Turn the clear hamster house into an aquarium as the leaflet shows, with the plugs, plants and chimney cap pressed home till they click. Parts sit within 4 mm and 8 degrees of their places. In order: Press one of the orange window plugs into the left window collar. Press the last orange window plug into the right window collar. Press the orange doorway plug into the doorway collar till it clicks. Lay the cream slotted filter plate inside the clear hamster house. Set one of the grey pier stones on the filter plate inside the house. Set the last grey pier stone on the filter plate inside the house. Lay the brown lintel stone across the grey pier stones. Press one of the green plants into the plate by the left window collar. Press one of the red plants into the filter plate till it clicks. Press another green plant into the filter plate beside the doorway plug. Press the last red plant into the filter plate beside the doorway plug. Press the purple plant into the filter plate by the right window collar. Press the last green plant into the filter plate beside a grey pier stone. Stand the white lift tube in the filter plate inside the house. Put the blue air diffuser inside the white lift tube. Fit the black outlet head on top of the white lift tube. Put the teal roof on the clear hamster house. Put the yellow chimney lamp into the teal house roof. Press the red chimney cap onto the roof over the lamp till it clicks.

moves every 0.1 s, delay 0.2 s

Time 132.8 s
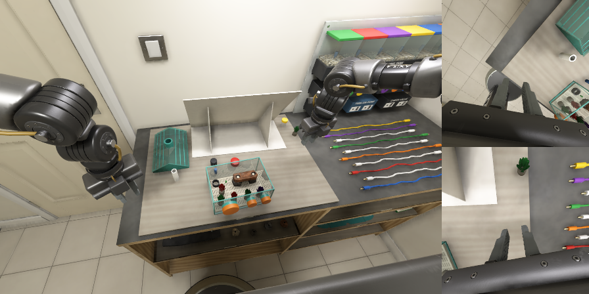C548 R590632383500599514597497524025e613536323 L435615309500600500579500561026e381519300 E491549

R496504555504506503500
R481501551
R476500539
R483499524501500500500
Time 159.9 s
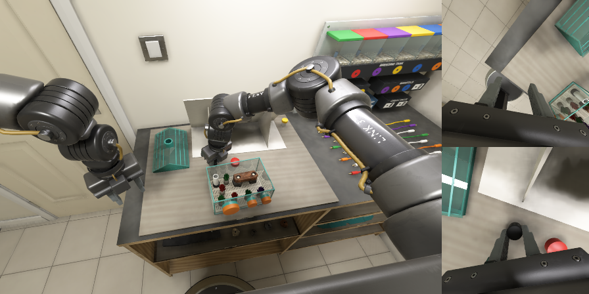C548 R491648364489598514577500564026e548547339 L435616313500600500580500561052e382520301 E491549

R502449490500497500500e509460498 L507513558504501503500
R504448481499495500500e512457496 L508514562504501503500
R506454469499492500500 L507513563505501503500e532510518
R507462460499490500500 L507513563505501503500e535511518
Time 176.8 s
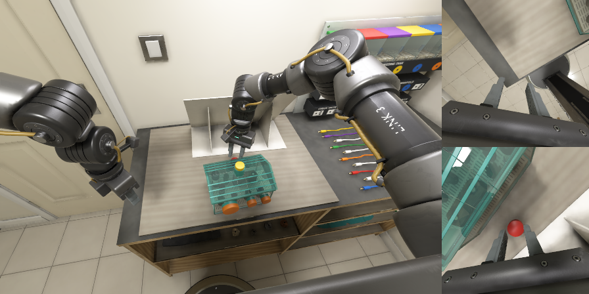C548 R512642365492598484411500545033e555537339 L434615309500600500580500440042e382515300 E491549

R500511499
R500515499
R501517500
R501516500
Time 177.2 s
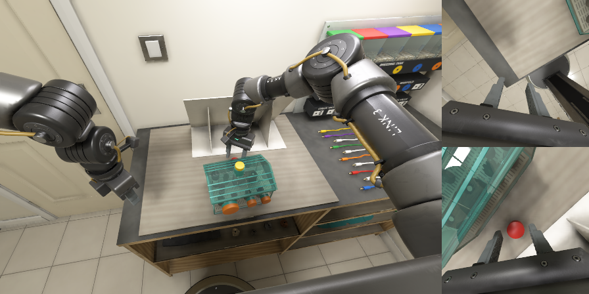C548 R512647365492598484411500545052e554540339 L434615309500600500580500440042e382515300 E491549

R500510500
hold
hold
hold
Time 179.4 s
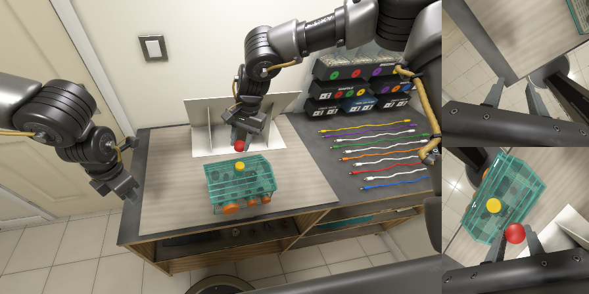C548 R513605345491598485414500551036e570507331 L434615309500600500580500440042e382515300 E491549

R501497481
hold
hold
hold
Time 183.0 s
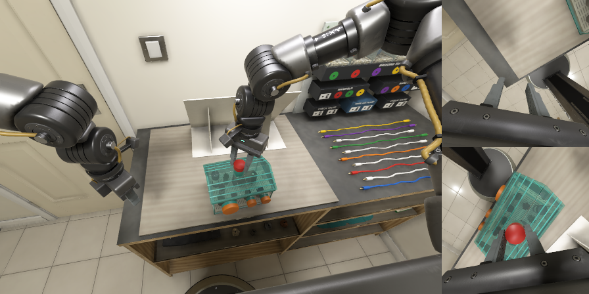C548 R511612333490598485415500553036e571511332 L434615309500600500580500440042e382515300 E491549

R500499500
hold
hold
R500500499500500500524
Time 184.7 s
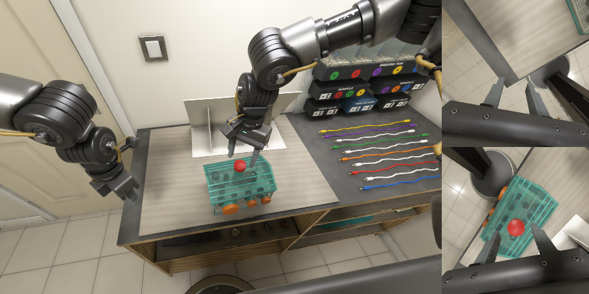C548 R515597334490598485415500553060e576503328 L435615309500600500580500440042e383515300 E491549

R553481513
R555499514e540499485
R549511512
R536513509
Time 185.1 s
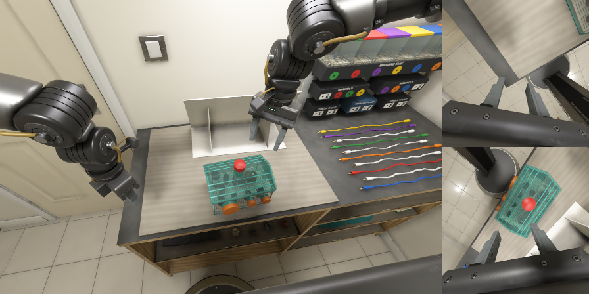C548 R535591339490598485415500553060e591498320 L434615309500600500580500440042e382515300 E491549

R521510505e516511499
R509505502
R502501500
hold
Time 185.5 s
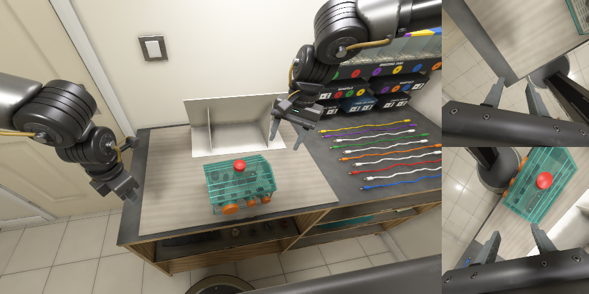C548 R543594340490598485415500553060e599502319 L434615309500600500580500440042e382515300 E491549

L500500500
hold
hold
hold
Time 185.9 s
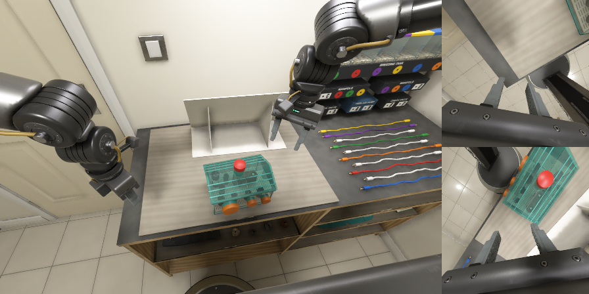C548 R543594340490598485415500553060e599502319 L434615309500600500580500440042e382515300 E491549

hold
hold
hold
hold
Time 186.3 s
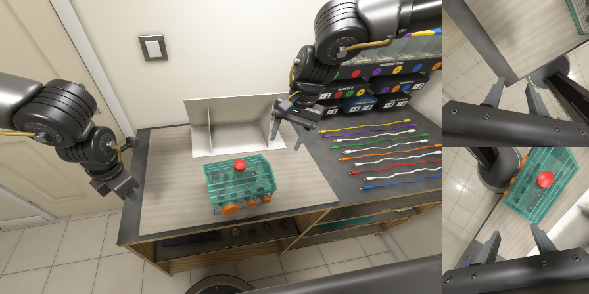C548 R543594340490598485415500553060e599502319 L434615309500600500580500440042e382515300 E491549

done
